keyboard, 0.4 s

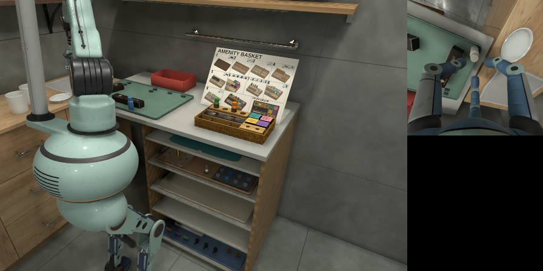R -623 436 1377, 0 100 -1, -79 0 61, 40, tips 0 -27 146, 24 14 147, -24 14 147. Base. Camera 1390, 1 50 87, 100 -2 0

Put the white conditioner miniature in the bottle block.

> d1 f18 x1
